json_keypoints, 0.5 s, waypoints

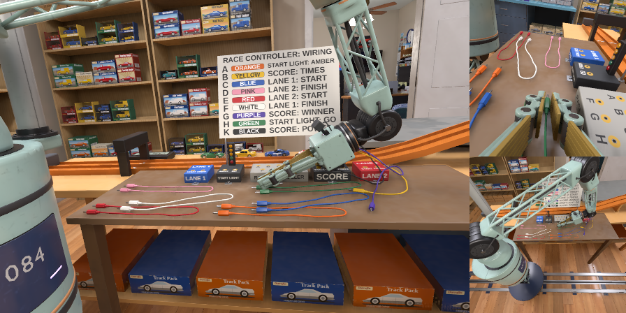R 467 459 26, -88 -2 -47, -3 100 0, 11. Base. Camera 514 -308 303, -17 95 -25, 99 16 -7
{"arm": {"points": [573.1, 462.3, 83.0, 467.7, 443.8, 26.5, 466.9, 474.9, 26.5]}, "base": [0.0, 0.0, 0.000]}

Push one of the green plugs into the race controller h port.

{"arm": {"points": [513.8, 474.3, 204.6, 456.4, 452.5, 101.0, 455.3, 472.4, 99.3]}, "base": [-0.1, 0.0, 0.000]}
